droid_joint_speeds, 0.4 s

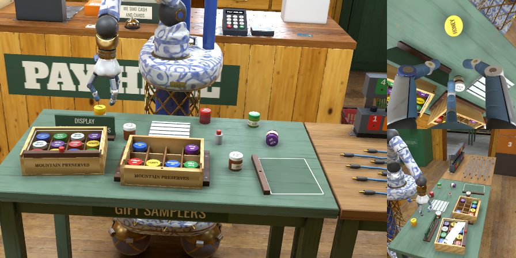R joints 50 31 23 121 -26 33 -102, 394 -199 115, -1 -3 -100, -8 100 -3, 52, tips 0 -34 147, 29 17 146, -30 17 146. Torso joints 590. Base. Camera 1962 109 760, -90 0 -43, -2 100 4

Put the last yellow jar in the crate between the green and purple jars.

[0.57, 0.04, 0.11, 0.20, -0.13, -0.18, -0.84, 0.63, 0.000, 0.000, 0.000, 0.000, 0.000, 0.000, 0.000, 0.000, 0.000, 0.000, 0.000, 0.000, 0.000]
